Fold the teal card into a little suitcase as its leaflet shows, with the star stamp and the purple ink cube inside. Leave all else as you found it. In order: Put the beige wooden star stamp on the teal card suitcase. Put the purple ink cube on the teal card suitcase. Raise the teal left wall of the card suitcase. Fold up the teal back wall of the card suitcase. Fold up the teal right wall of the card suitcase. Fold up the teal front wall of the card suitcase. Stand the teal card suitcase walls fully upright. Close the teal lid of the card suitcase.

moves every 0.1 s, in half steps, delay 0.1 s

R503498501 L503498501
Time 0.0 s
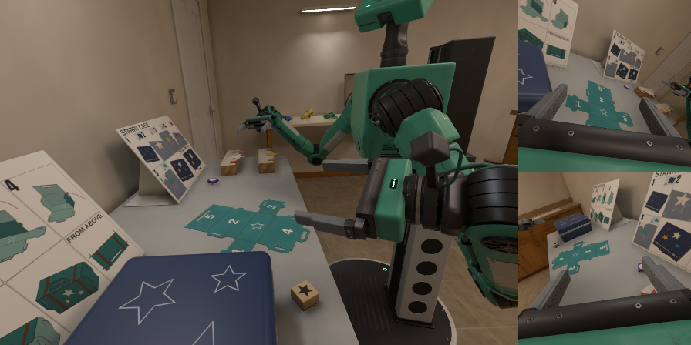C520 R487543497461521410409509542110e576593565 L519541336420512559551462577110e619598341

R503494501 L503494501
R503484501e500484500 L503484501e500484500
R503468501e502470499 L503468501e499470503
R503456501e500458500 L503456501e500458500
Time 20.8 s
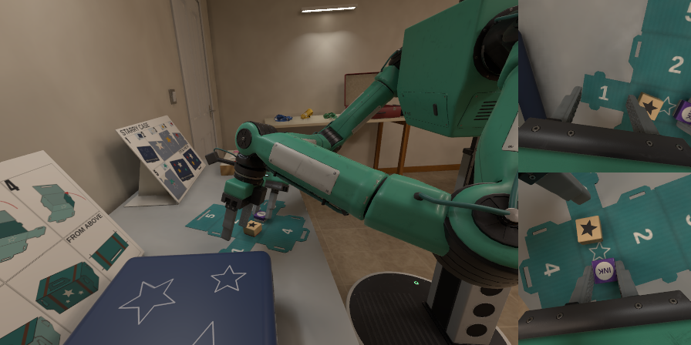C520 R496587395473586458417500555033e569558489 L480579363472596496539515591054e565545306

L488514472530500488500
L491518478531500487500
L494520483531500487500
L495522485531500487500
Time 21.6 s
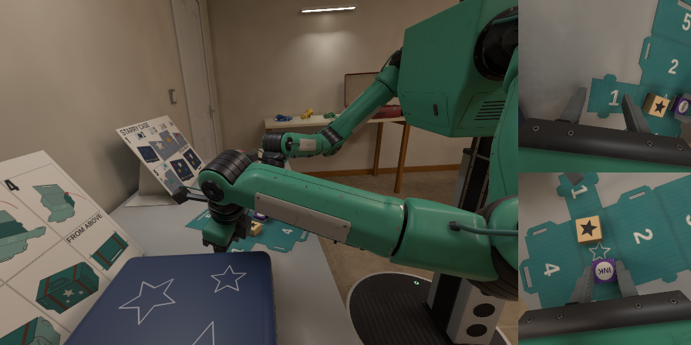C520 R496587395473586458416500555033e569558489 L478586358489593536538471588054e570547304

L509488518509500496500
L506478513509500496500
L505466511507500496500
L508460516505500497500
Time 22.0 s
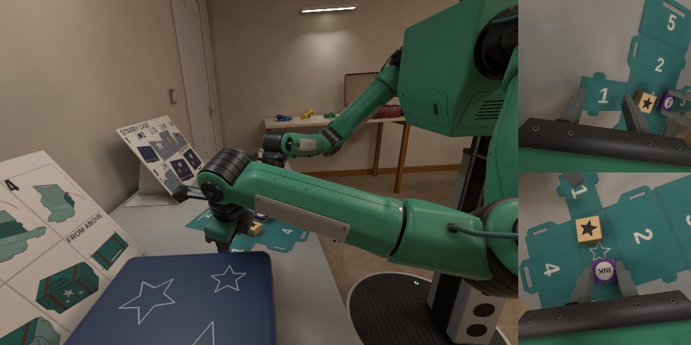C520 R496587395473586458417500555033e569558489 L479582361492591541537465586054e570548305

L511460522505498502500
L512468523504496507500
L512480523504494516500
L512490523505492524500
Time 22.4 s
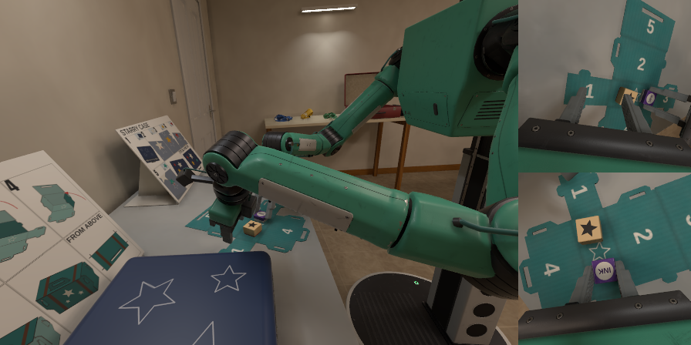C520 R496587395473586458416500555033e569558489 L481576365487589543537464586054e570548304

L512496519505492520500
L508498512504494513500
L503498505502498508500
L502498504
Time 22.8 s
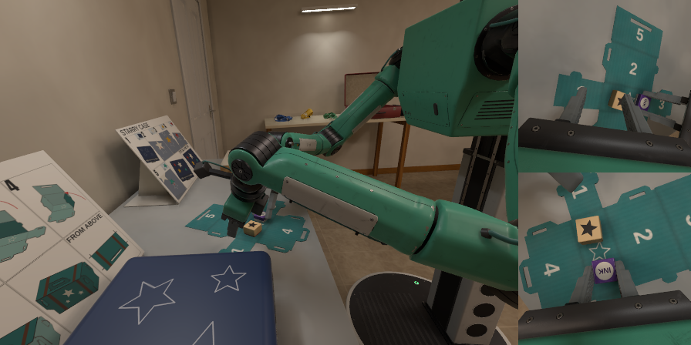C520 R496587395472586458417500555033e569558489 L482575368473585545537466586054e577551301

hold
L501498502500500500460
L501498502500500500460
L501498502500500500460
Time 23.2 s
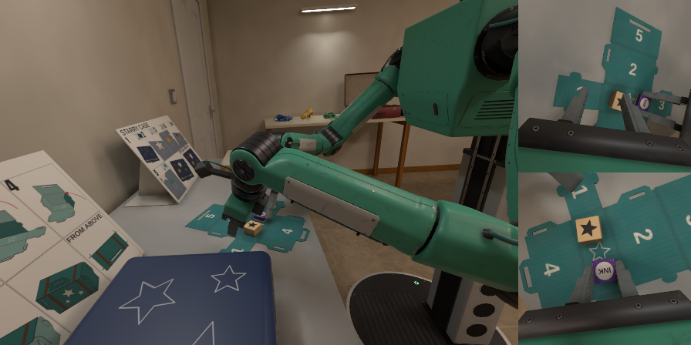C520 R496587395473586458417500555033e569558489 L482575368473585545537466586039e577551301

L503498501500500500472
hold
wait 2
L501500502
hold
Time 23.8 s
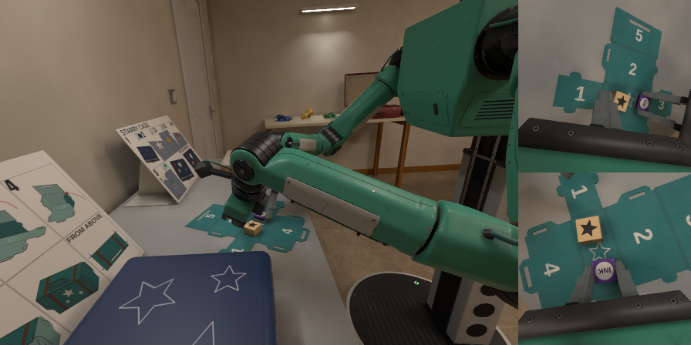C520 R496587395473586458417500555033e569558489 L482575368473585545537466586000e577551301

hold
hold
hold
L500500491493500504540
L498504479486500507540
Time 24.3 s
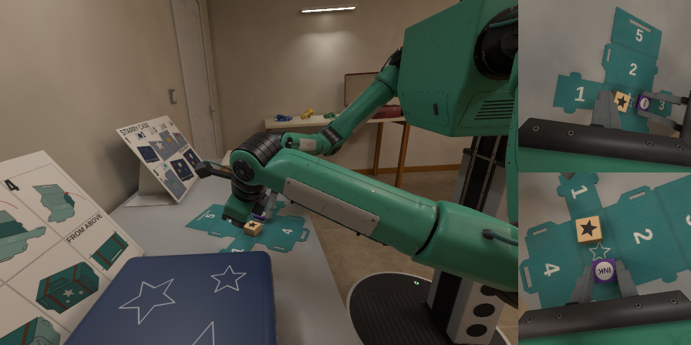C520 R496587395473586458417500555033e569558489 L482575368473585545538466586000e577551301

L497508466476500510540
L497512457469500513540
L494524461470500512532
L493536472476500510500
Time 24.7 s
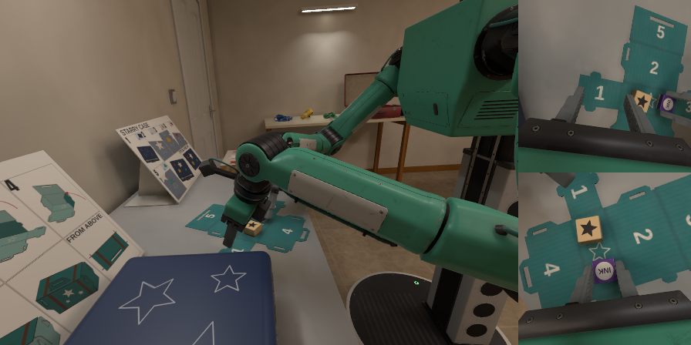C520 R496587395472586458417500555033e569558489 L481579359465590526540489591072e578548298

L493540490486500507500
L495534503495500503500e501518515
L498518505
hold
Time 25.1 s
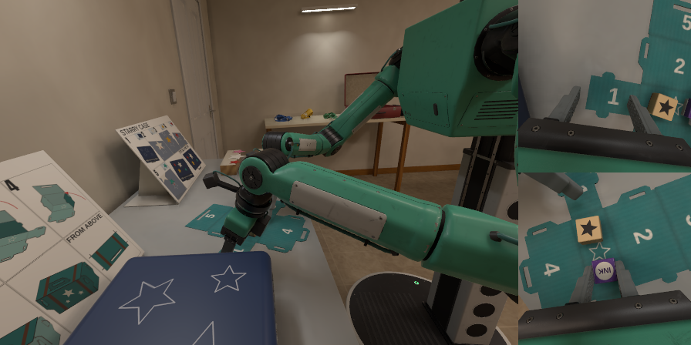C520 R496587395473586458417500555033e569558489 L480586358463591521540495592072e579551299

hold
L501500502
L494512505
L489522510500502500500
L493518508
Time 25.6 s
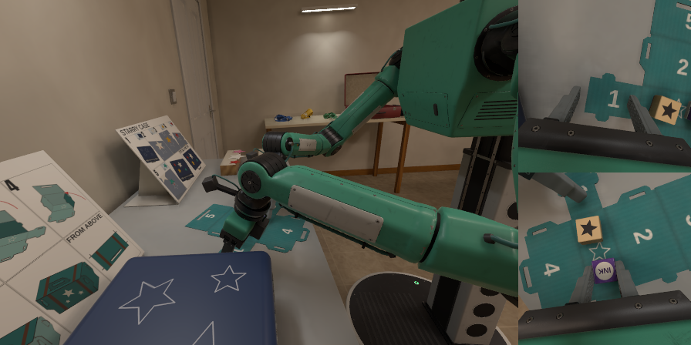C520 R496587395472586458417500555033e569558489 L479588359463591521540495592072e579551300

L496510504
hold
hold
R501508502 L499506503
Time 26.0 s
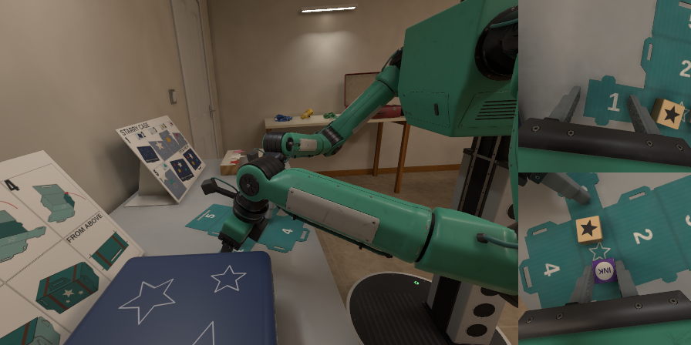C520 R496587395472586458417500555033e569558489 L478589359463591520540496592072e578552301

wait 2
L502504508
R501508502 L505502515
L507502519
L508502521
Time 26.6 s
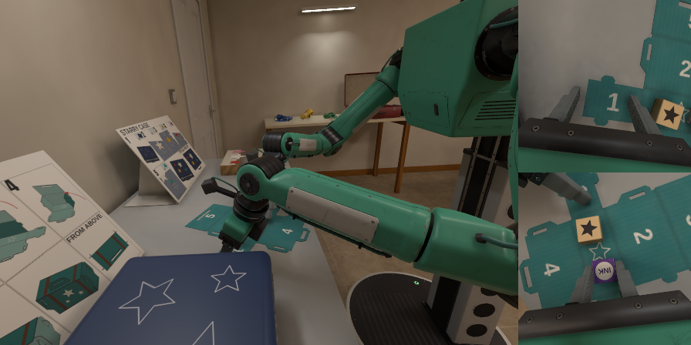C520 R496587395473586458416500555033e569558489 L478589360463591520540496592073e578552302

R501506502 L508502516
hold
L505500511
hold
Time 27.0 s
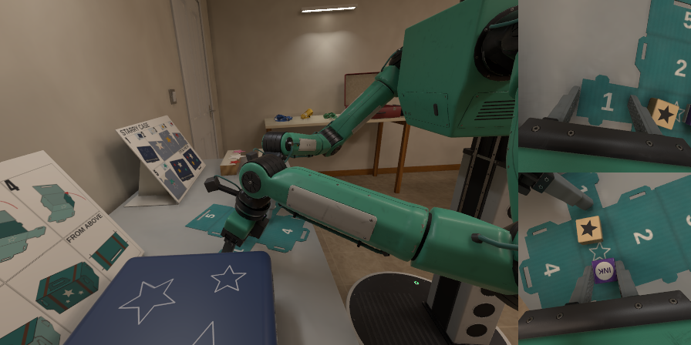C520 R496587395473586458416500555033e569558489 L479589362462591520540497592073e578552302

hold
hold
L504492507496500502500
L503482510491500504500
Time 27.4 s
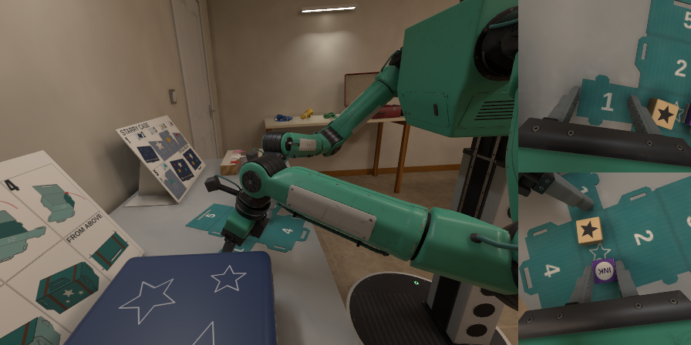C520 R496587395473586458416500555033e569558489 L479589362462591520540497591073e578552302

L504470512486500507500
R502504504 L505466515482500509500
L509464518479500508500
R501506502 L510466520479502508500
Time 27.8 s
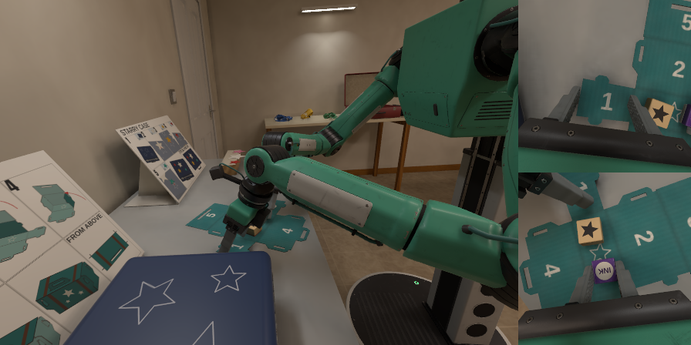C520 R496587395473586458417500555033e569558489 L479584363458590510540509591073e575551303

L510474520482502509500
L509480518487500506500
L506490513493500504500
hold
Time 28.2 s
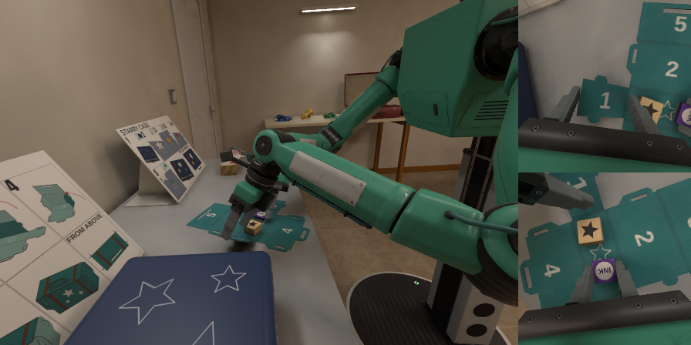C520 R496587395472586458417500555033e569558489 L480578367452588497539524589073e572550305

hold
hold
L504494509501500497500
L506492513502500495500
L501496502505498487500
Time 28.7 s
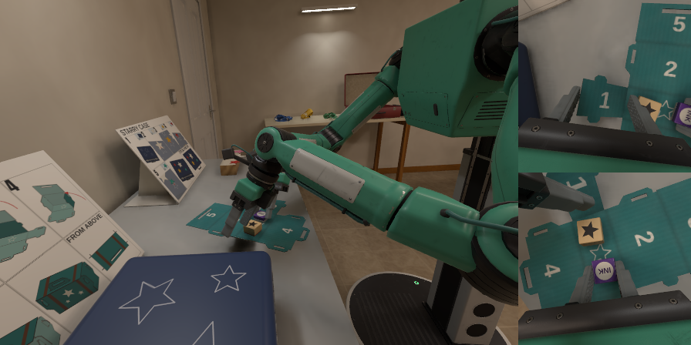C520 R496587395473586458417500555033e569558489 L481577368452588496539525589073e571550306

L493504486507498479481
L488510472511496472500
L488514472516498470500
L489518474523498475500
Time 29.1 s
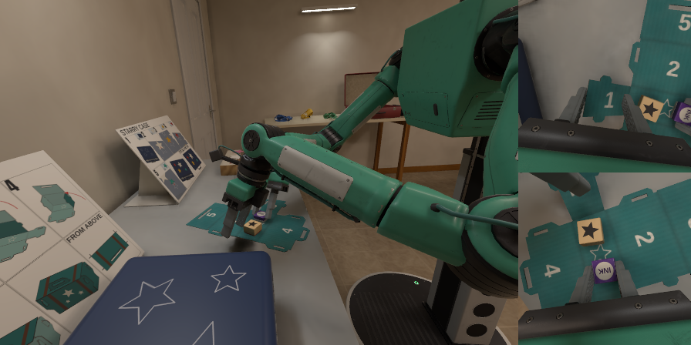C520 R496587395473586458417500555033e569558489 L479579364467595501540513591054e567548307

L491520478529498481500
L492522479530500485500
L494522483531500487500
L498518492530500488500
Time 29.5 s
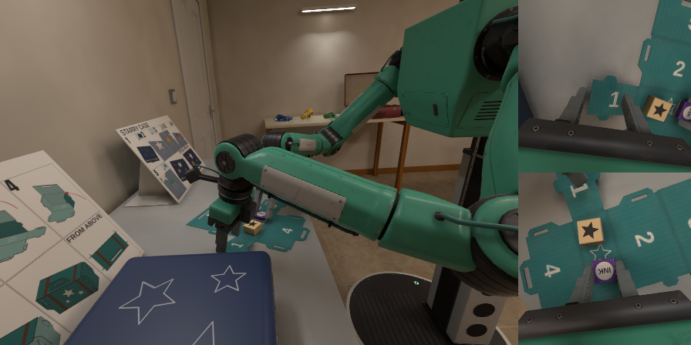C520 R496587395473586458417500555033e569558489 L477584359481596521540488591054e569548306

L502512504524500490500
L508504516517500494500
L511500522511500495500e501512515
L508498516
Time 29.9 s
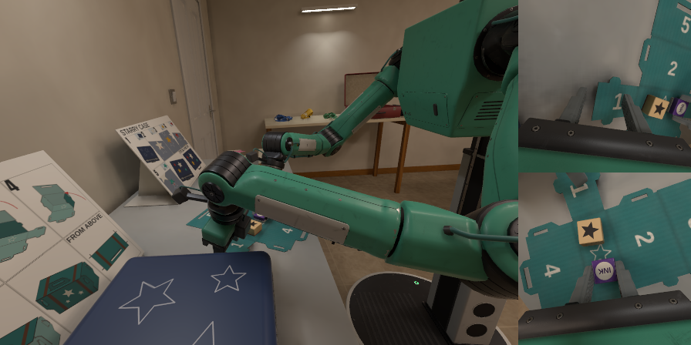C520 R496587395473586458417500555033e569558489 L477586359487593536539472588054e570550306

hold
hold
L504488503504500498500
L504478504508500498500
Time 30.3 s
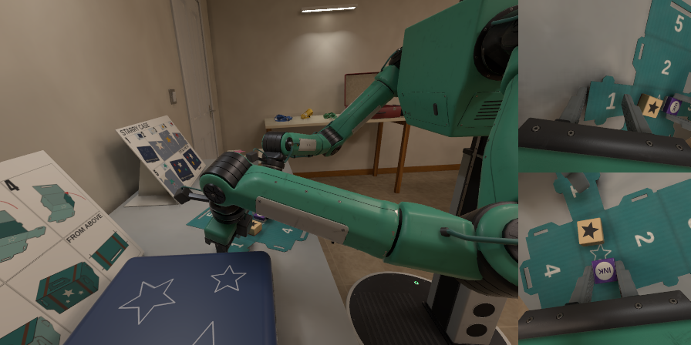C520 R496587395472586458417500555033e569558489 L478586361489592538539469587054e570551308

L505466511510500497500
L508460516507500496500
L511460522504498500500
L512468523503498505500
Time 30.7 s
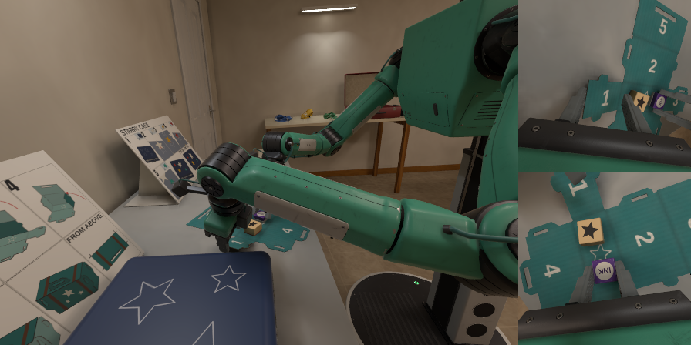C520 R496587395473586458417500555033e569558489 L479579364490590543538463585054e570550307

L512482525503494514500
L512492525503492521500
L510496520505494520500
L506496513504496513500
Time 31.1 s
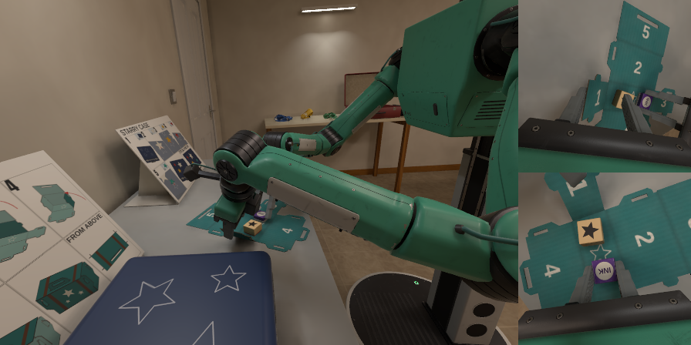C520 R496587395472586458417500555033e569558489 L481576369479587545538465586054e575553305

L504498507
L504500504501498502500
hold
L501498502500500500460
